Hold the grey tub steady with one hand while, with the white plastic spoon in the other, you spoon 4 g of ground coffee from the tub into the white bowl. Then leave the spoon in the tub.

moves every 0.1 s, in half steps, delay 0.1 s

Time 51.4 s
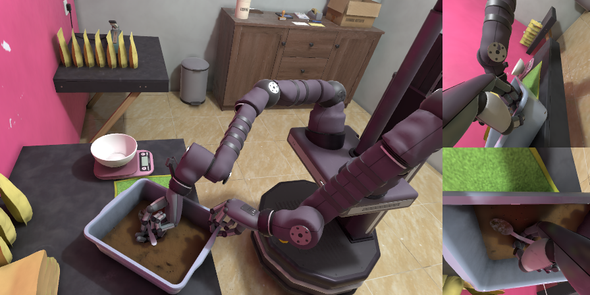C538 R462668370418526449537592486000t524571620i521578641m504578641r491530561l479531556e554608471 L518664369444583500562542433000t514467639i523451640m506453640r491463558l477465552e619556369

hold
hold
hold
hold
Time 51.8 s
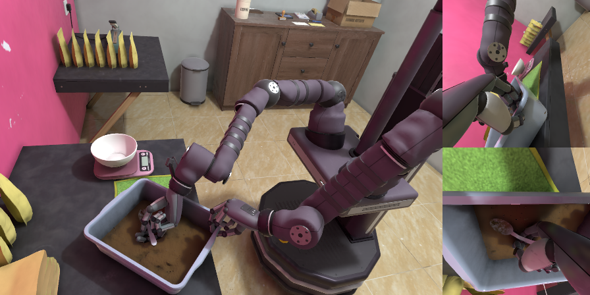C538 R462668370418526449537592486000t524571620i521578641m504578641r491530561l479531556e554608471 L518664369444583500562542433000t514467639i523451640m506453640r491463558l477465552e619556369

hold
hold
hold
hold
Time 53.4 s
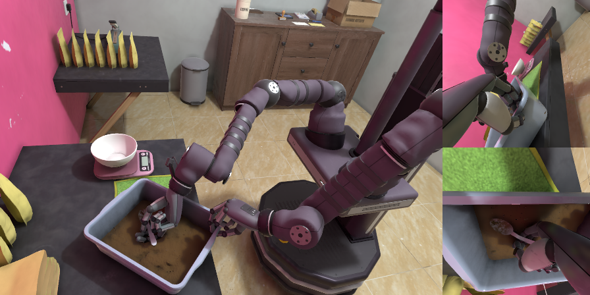C538 R462668370418526449537592486000t524571620i521578641m504578641r491530561l479531556e554608471 L518664369444583500562542433000t514467639i523451640m506453640r491463558l477465552e619556369

hold
hold
hold
hold
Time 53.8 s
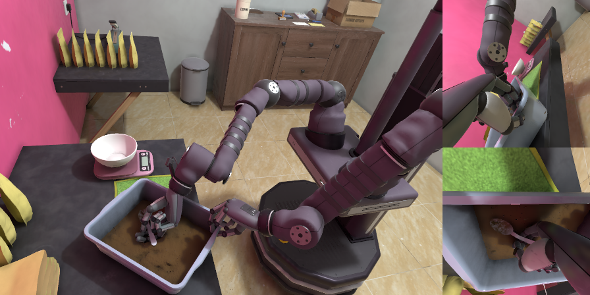C538 R462668370418526449537592486000t524571620i521578641m504578641r491530561l479531556e554608471 L518664369444583500562542433000t514467639i523451640m506453640r491463558l477465552e619556369

hold
hold
hold
hold
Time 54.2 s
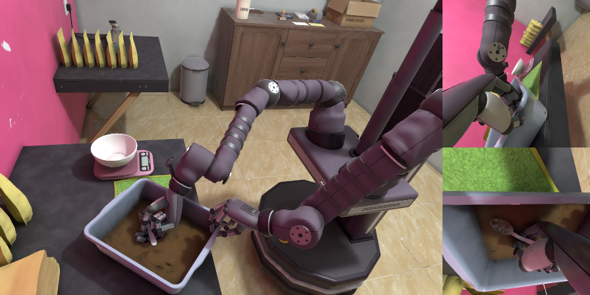C538 R462668370418526449537592486000t524571620i521578641m504578641r491530561l479531556e554608471 L518664369444583500562542433000t514467639i523451640m506453640r491463558l477465552e619556369

hold
hold
hold
hold
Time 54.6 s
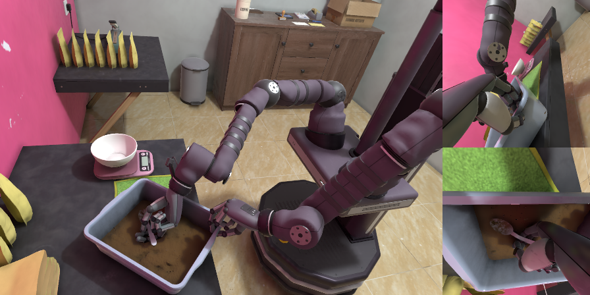C538 R462668370418526449537592486000t524571620i521578641m504578641r491530561l479531556e554608471 L518664369444583500562542433000t514467639i523451640m506453640r491463558l477465552e619556369

hold
hold
hold
hold
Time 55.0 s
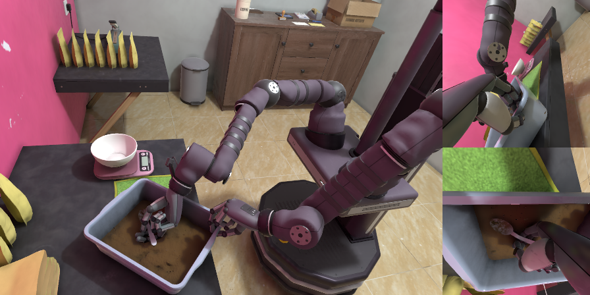C538 R462668370418526449537592486000t524571620i521578641m504578641r491530561l479531556e554608471 L518664369444583500562542433000t514467639i523451640m506453640r491463558l477465552e619556369

hold
hold
hold
hold
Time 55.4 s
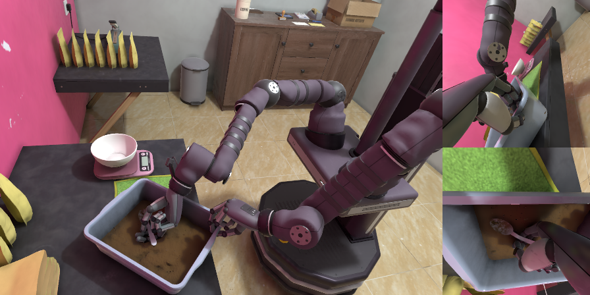C538 R462668370418526449537592486000t524571620i521578641m504578641r491530561l479531556e554608471 L518664369444583500562542433000t514467639i523451640m506453640r491463558l477465552e619556369

hold
hold
hold
hold
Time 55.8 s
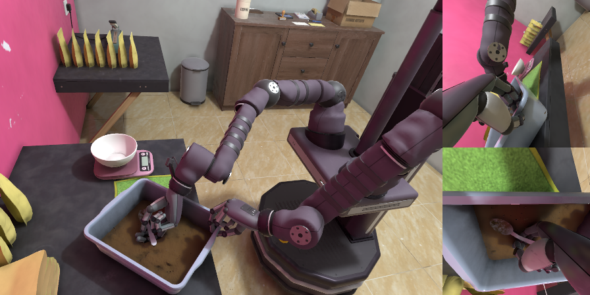C538 R462668370418526449537592486000t524571620i521578641m504578641r491530561l479531556e554608471 L518664369444583500562542433000t514467639i523451640m506453640r491463558l477465552e619556369

hold
hold
hold
hold
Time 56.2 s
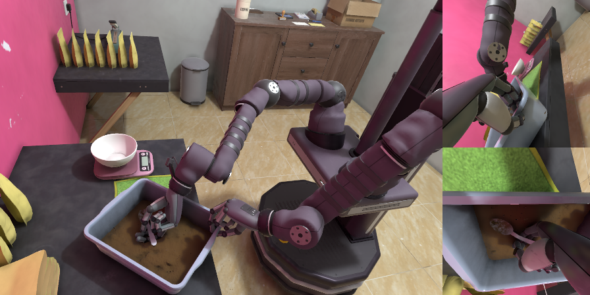C538 R462668370418526449537592486000t524571620i521578641m504578641r491530561l479531556e554608471 L518664369444583500562542433000t514467639i523451640m506453640r491463558l477465552e619556369

hold
hold
hold
hold
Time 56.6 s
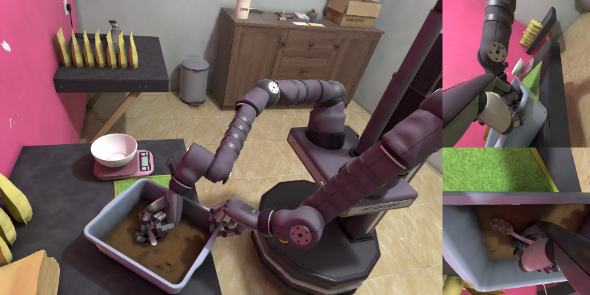C538 R462668370418526449537592486000t524571620i521578641m504578641r491530561l479531556e554608471 L518664369444583500562542433000t514467639i523451640m506453640r491463558l477465552e619556369

hold
hold
hold
hold
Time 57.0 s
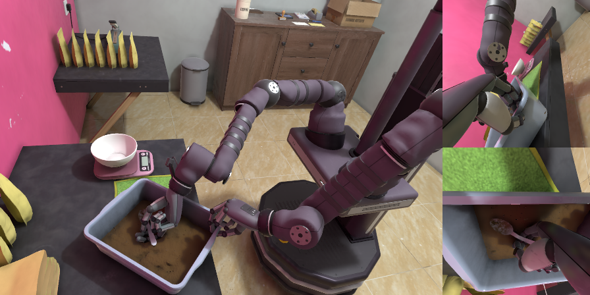C538 R462668370418526449537592486000t524571620i521578641m504578641r491530561l479531556e554608471 L518664369444583500562542433000t514467639i523451640m506453640r491463558l477465552e619556369

hold
hold
hold
hold
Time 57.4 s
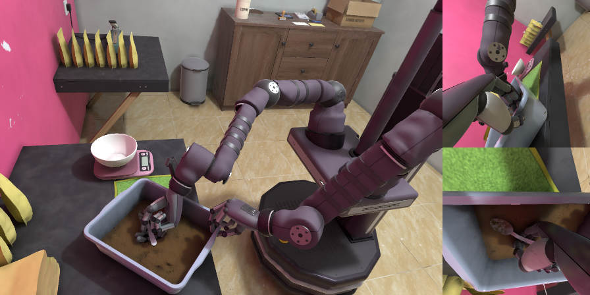C538 R462668370418526449537592486000t524571620i521578641m504578641r491530561l479531556e554608471 L518664369444583500562542433000t514467639i523451640m506453640r491463558l477465552e619556369

hold
hold
hold
hold
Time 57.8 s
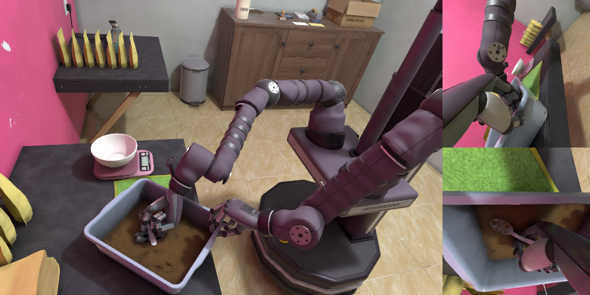C538 R462668370418526449537592486000t524571620i521578641m504578641r491530561l479531556e554608471 L518664369444583500562542433000t514467639i523451640m506453640r491463558l477465552e619556369

hold
hold
hold
hold
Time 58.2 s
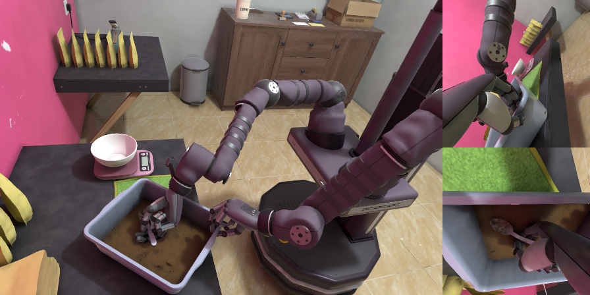C538 R462668370418526449537592486000t524571620i521578641m504578641r491530561l479531556e554608471 L518664369444583500562542433000t514467639i523451640m506453640r491463558l477465552e619556369

hold
hold
hold
hold
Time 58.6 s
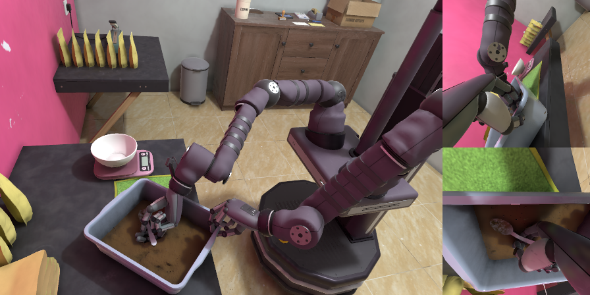C538 R462668370418526449537592486000t524571620i521578641m504578641r491530561l479531556e554608471 L518664369444583500562542433000t514467639i523451640m506453640r491463558l477465552e619556369

Rt498488508i500508500m500507500
Rt497483512i500509501m500509502
Rt497484510i500509500m500509501
Rt497483508i500508500m500508501
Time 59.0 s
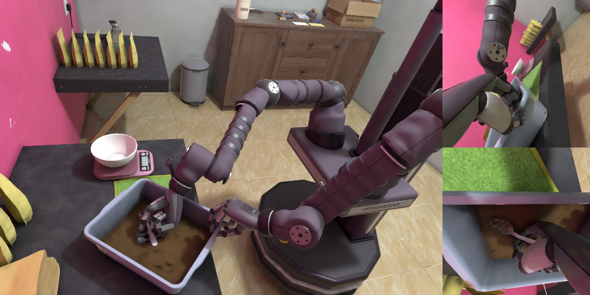C538 R462667370418526449537592486012t521557629i521585641m504585642r491530561l479531556e554608471 L518664369444583500562542433000t514467639i523451640m506453640r491463558l477465552e619556369

Rt497483507i500507500m500507500
Rt497482506m500507499
Rt497483504i500503499m500506499
Rt498486502m501507499
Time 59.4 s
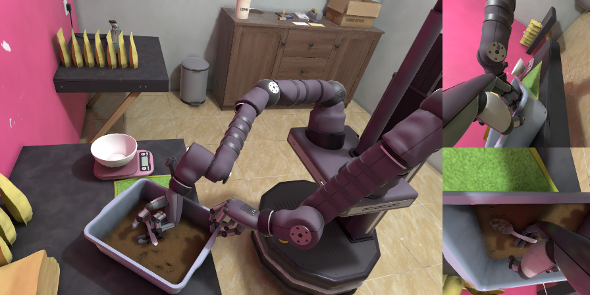C538 R462667370418526449537592486037t518539637i521591641m503591642r491530561l479531556e554608471 L518664369444583500562542433000t514467639i523451640m506453640r491463558l477465552e619556369

Rm501507499
Rt500496501i500501500m501507499 Li498511494m500504497
Rt500499500m501508499
Rt500501500m502509500 L502496501
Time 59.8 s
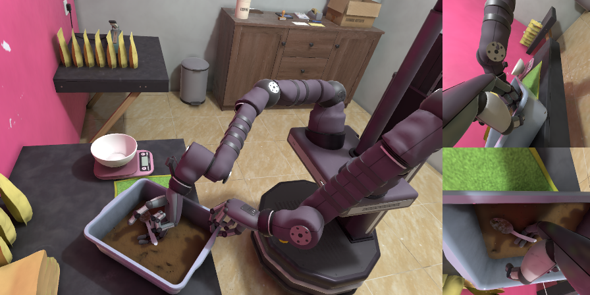C538 R462667370418526449537592485053t516525640i521592640m504594641r491530561l479531556e554608472 L518664369444583500562542433000t515467639i523451640m506453640r491463558l477465552e619556369

Rm502510500
Rt500501499
hold
hold
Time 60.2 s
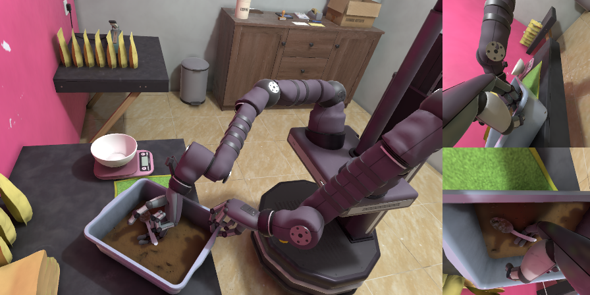C538 R462667370418525449537592485053t516526639i521593641m504596641r491530561l479531556e554608472 L518664369444583500562542433000t515467639i524451640m506453640r491463558l477465552e619556369

Rt500502499
Rm501508499
hold
hold
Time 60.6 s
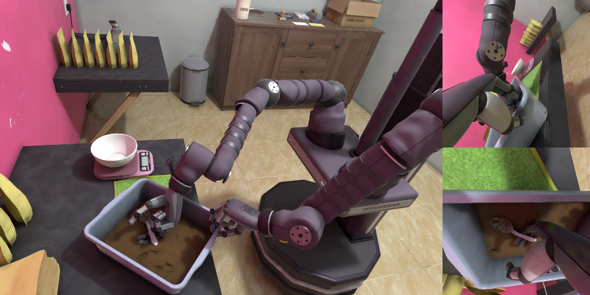C538 R462667370418525449538591485052t516528638i521593641m504596641r491530561l479531556e554608472 L518664369444583500562542433000t515467639i524451640m506453640r491463558l477465552e619556369

hold
Rm500507499
hold
hold
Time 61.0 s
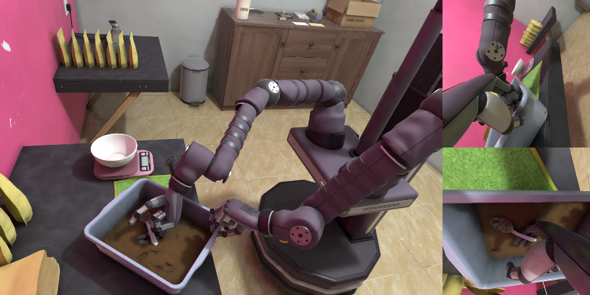C538 R462667370418525449538591485051t516528638i521593641m504596641r491530561l479531556e554608472 L518664369444583500562542433000t515467639i524451640m506453640r491463558l477465552e619556369

hold
Rm501508499
Rm502508499
hold
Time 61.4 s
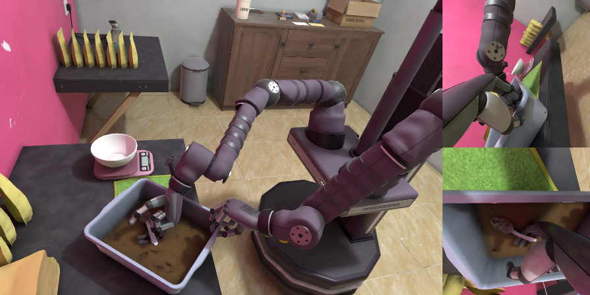C538 R462667370418525449537592485051t516528638i521593641m504596641r491530561l479531556e554608472 L518664369444583500562542433000t515467639i524451640m506453640r491463558l477465552e619556369

Rm502509499
hold
Rm502510500
Rm501510500
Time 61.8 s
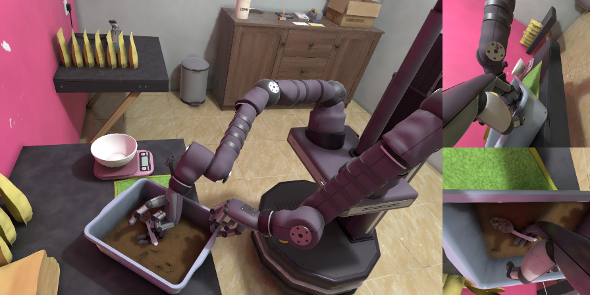C538 R462667370418525449537592485051t516528638i521593641m504596641r491530561l479531556e554608472 L518664369444583500562542433000t515467639i524451640m506453640r491463558l477465552e619556369

hold
Rm500508499
hold
Rm500506498
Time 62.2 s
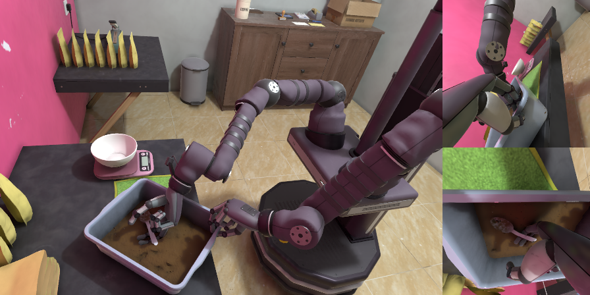C538 R462666370418525449537591485052t516528637i521593641m504597642r491530561l479531556e554608472 L518664369444583500562542433000t515467639i524451640m506453640r491463558l477465552e619556369

hold
hold
Rm501508499
Rm502509500
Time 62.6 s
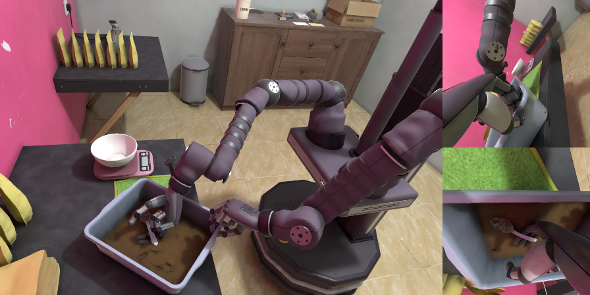C538 R462667370418525449537592485051t516528638i521593641m504596640r491530561l479531556e554608472 L518664369444583500562542433000t515467639i524451640m506453640r491463558l477465552e619556369

Rm502510500
Rm503510500
hold
Rm502509499
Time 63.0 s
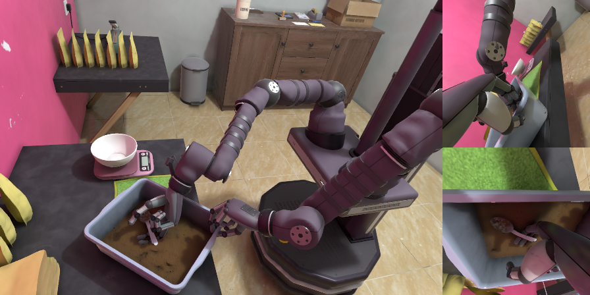C538 R462666370418525449537591485052t516528638i521593641m505597641r491530561l479531556e554608472 L518664369444583500562542433000t515467639i524451640m506453640r491463558l477465552e619556369

Rm501509499 Li498510496m499504499
Rm500509499
Rm500508499
Rm499508499
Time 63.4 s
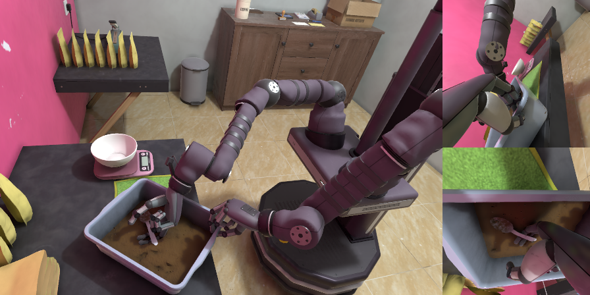C538 R462666370418525449537591485052t516528637i521593641m504597641r491530561l479531556e554608472 L518663369444583500562542433000t515467639i524451640m506453640r491463558l477465552e619556369

hold
hold
Rm501508499
Rm502508499
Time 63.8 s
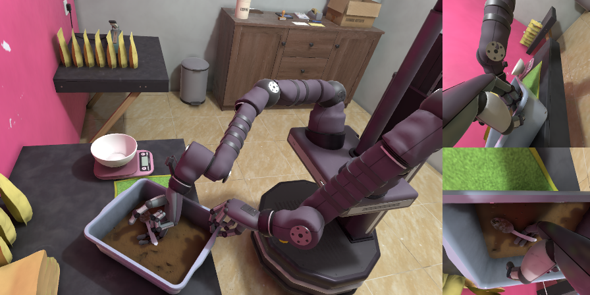C538 R462666370418525449537592485052t516528637i521593641m503597641r491530561l479531556e554608472 L518663369444583500562542433000t515467639i524451640m506453640r491463558l477465552e619556369

Rm503508499
hold
Rm503509499
hold
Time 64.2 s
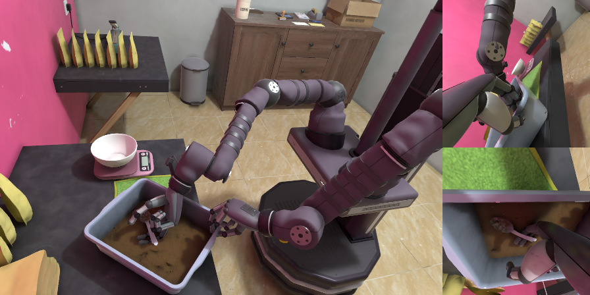C538 R462666370418525449538591485052t516528637i521593641m504597641r491530561l479531556e554608472 L518663369444583500562542433000t515467639i524451640m506453640r491463558l477465552e619556369

Rm502509499
Rm501509499
Rm500509499
Rm499509499
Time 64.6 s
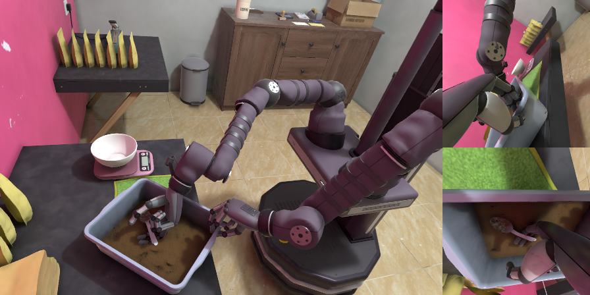C538 R462666370418525449538591485052t516528638i521593641m505597641r491530561l479531556e554608472 L518664369444583500562542433000t515467639i524451640m506453640r491463558l477465552e619556369

Rm498509499
hold
hold
Rm501509499
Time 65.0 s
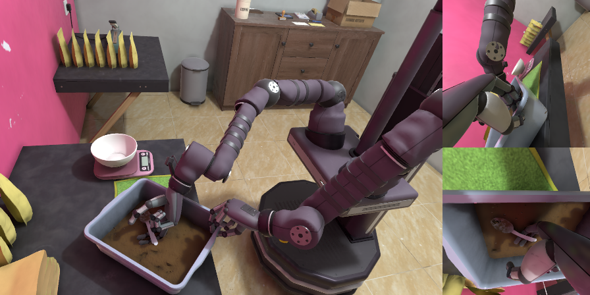C538 R462667370418526449538592485052t516528638i521593641m503597641r491530561l479531556e554608472 L518663369444583500562542433000t515467639i524451640m506453640r491463558l477465552e619556369

Rm503509499 Li497511495m500504498
Rm504509499
Rm504509499
Rm504509499
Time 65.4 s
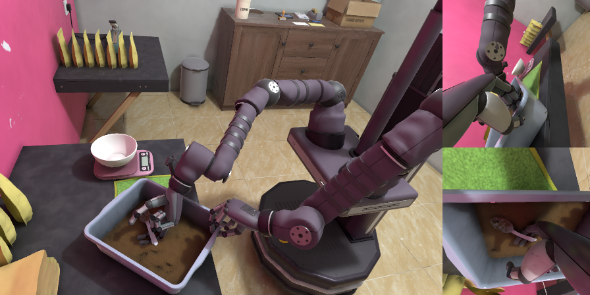C538 R462666370418525449538591485052t516528638i521593641m504597641r491530561l479531556e554608472 L518664369444583500562542433000t515467639i524451640m506453640r491463558l477465552e619556369

hold
Rm502509499
Rm501509499
Rm500509499
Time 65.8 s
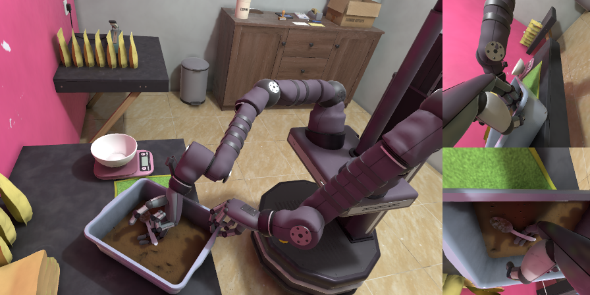C538 R462666370418525449538591485052t516528637i521593641m505597641r491530561l479531556e554608472 L518664369444583500562542433000t515467639i524451640m506453640r491463558l477465552e619556369

Rm499509499
Rm498509499
hold
hold
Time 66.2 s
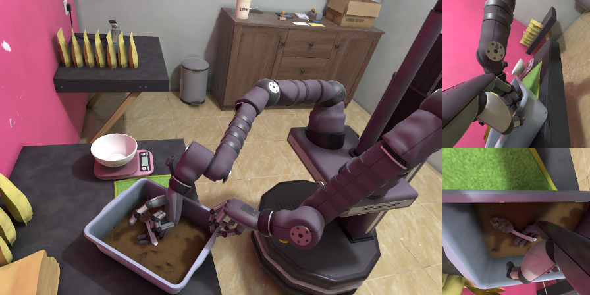C538 R462666370418526449538591485052t516528637i521593641m503597641r491530561l479531556e554608472 L518664369444583500562542433000t515467639i524451640m506453640r491463558l477465552e619556369

Rm501509499
Rm503509499
Rm504509499
Rm504509499
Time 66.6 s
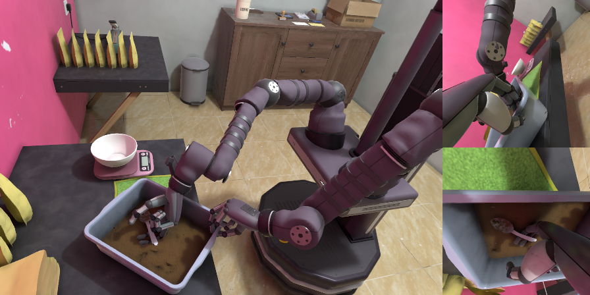C538 R462666370418526449538592485052t516528637i521593641m503597641r491530561l479531556e554608472 L518663369444583500562542433000t515467639i524451640m506453640r491463558l477465552e619556369

Rm504509499
hold
Rm502509499
Rm501509499
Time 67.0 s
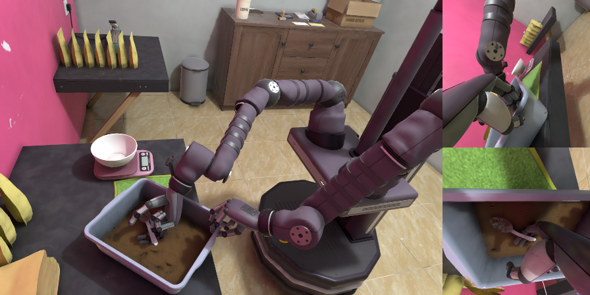C538 R462666370418525449538591485052t516528638i521593641m505597641r491530561l479531556e554608472 L518664369444583500562542433000t515467639i524451640m506453640r491463558l477465552e619556369

Rm499509499
Rm499509499
Rm498509499
hold
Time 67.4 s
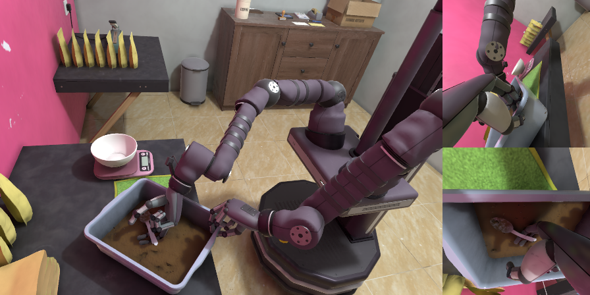C538 R462666370418526449538591485052t516528638i521593641m504597641r491530561l479531556e554608472 L518664369444583500562542433000t515467639i524451640m506453640r491463558l477465552e619556369

Rm500509499
Rm502509499
Rm504509499
Rm504509499
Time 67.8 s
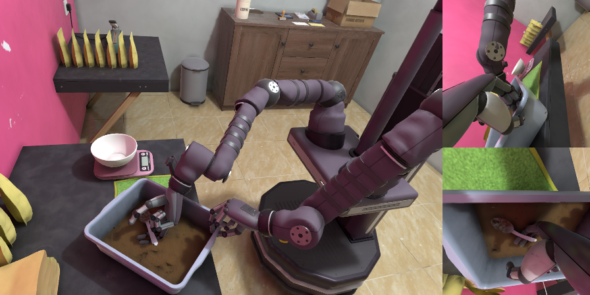C538 R462666370418526449538591485052t516528637i521593641m503597641r491530561l479531556e554608472 L518663369444583500562542433000t515467639i524451640m506453640r491463558l477465552e619556369

Rm504509499
hold
hold
Rm501509499
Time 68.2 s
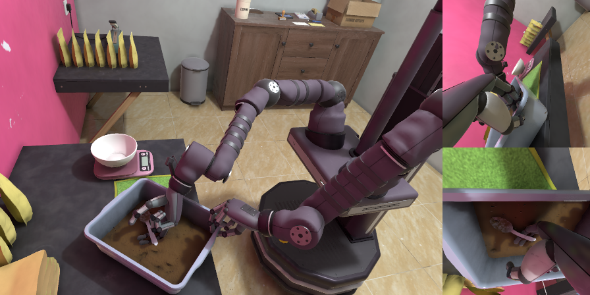C538 R462666370418525449538591485052t516528638i521593641m505597641r491530561l479531556e554608472 L518664369444583500562542433000t515467639i524451640m506453640r491463558l477465552e619556369

Rm500509499
Rm499509499
Rm499509499
Rm499509499
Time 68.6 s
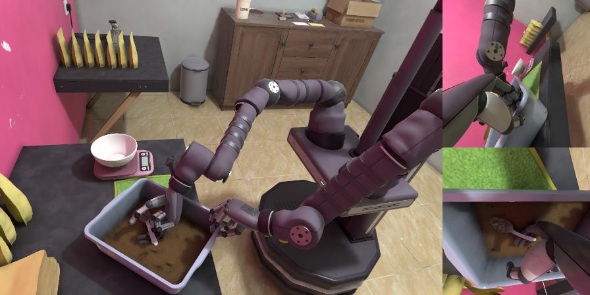C538 R462666370418526449538591485052t516528638i521593641m504597641r491530561l479531556e554608472 L518664369444583500562542433000t515467639i524451640m506453640r491463558l477465552e619556369

hold
R504506502m501509499
Rm502509499
Rm503509499
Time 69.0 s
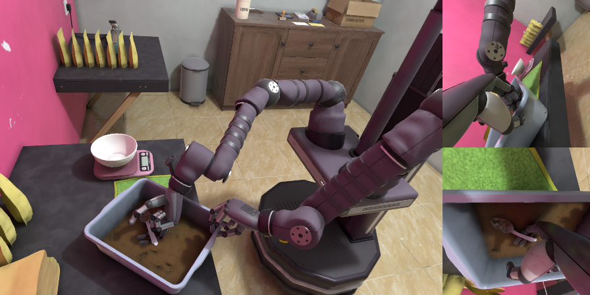C538 R462666370418526449538591485052t516528637i521593641m503597641r491530561l479531556e554608472 L518664369444583500562542433000t515467639i524451640m506453640r491463558l477465552e619556369

Rm504509499
hold
Rm504509499
Rm503509499
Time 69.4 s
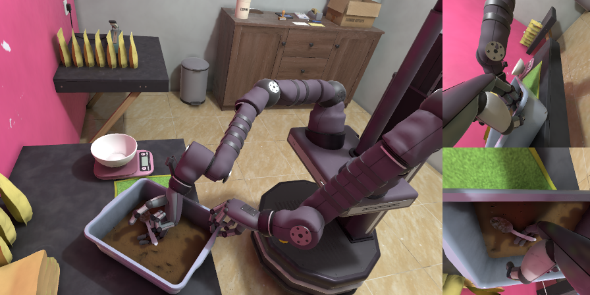C538 R462666370418525449538591485052t516528637i521593641m505597641r491530561l479531556e554608472 L518664369444583500562542433000t515467639i524451640m506453640r491463558l477465552e619556369

Rm501509499
Rm500509499
Rm499509499
Rm498509499
